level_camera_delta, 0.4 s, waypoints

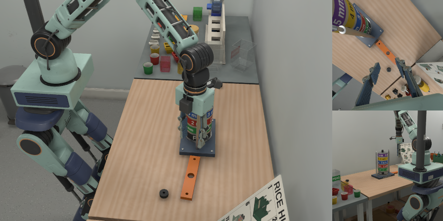R 66 736 766, -1 100 0, 77 1 -64, 55. Base. Camera 934, -1 64 77, 100 2 0

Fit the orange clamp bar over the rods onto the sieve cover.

R500656499500446500500 B500500500
